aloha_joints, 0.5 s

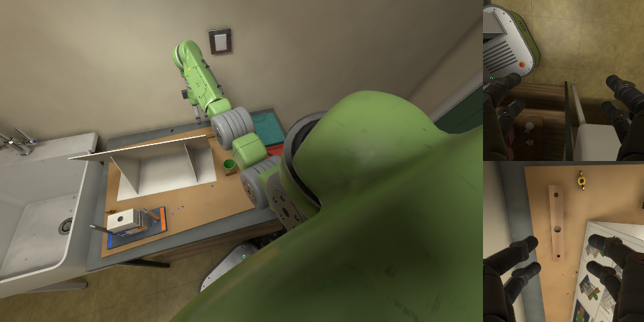R joints 13 36 50 21 130 136 -40, 640 -323 174, 1 1 -100, -91 41 0, 59, tips 18 -37 147, 18 37 147, -18 37 146, -18 -38 146. L joints 75 -62 81 86 131 133 -59, 144 434 50, 0 0 -100, 42 91 0, 101, tips 18 58 147, 18 -58 147, -18 -58 147, -18 59 147. Torso joints 697. Base. Camera 84 -48 730, 39 -37 -84, -68 -73 0
[1.315, -1.077, 1.410, 1.502, 2.286, 2.324, -1.030, 0.80, 0.018, 0.058, 0.147, 0.018, -0.058, 0.147, -0.018, -0.058, 0.147, -0.018, 0.059, 0.147, 0.228, 0.625, 0.875, 0.370, 2.265, 2.375, -0.693, 0.47, 0.018, -0.037, 0.147, 0.018, 0.037, 0.147, -0.018, 0.037, 0.146, -0.018, -0.038, 0.146, 0.697, 0.000, 0.000, 0.000]

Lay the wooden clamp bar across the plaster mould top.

[1.316, -1.076, 1.410, 1.502, 2.286, 2.324, -1.031, 0.80, 0.018, 0.058, 0.147, 0.018, -0.059, 0.147, -0.018, -0.058, 0.147, -0.018, 0.058, 0.147, 0.269, 0.687, 0.507, 0.463, 2.476, 2.027, -0.521, 0.46, 0.018, -0.037, 0.147, 0.018, 0.037, 0.147, -0.018, 0.038, 0.146, -0.018, -0.038, 0.146, 0.697, 0.000, 0.000, 0.000]
